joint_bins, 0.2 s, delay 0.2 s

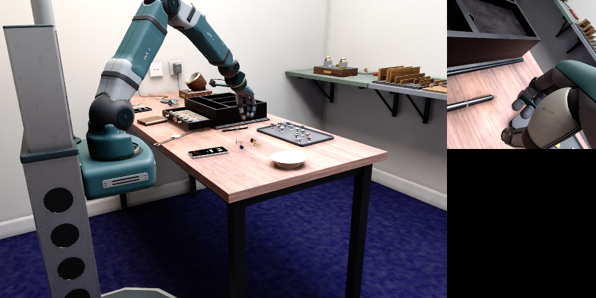R joints -27 31 100 10 -4, 610 290 70, 6 -1 -100, 87 49 5, 25, tips 15 27 124, 21 67 125, 4 66 125. Torso joints 469. Base. Camera -80 -1011 419, 39 87 -31, 91 -42 -3

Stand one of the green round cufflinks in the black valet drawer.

139 145 99 139 129 66 128 128 128 128 128 128 128 128 128 128 128 128 128
